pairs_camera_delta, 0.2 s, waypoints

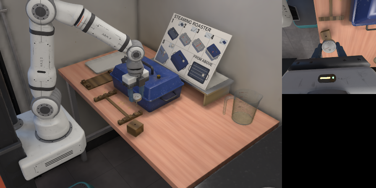R -21 11 1255, 2 82 57, 78 -37 51, 46. Base. Camera 1781, -2 -82 -57

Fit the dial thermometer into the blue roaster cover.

position x=+41 y=-82 z=+50 rotation rx=+0.2 ry=-0.4 rz=-0.4 grip=-10 | base forward=-1 left=+0 turn_left=+0.0
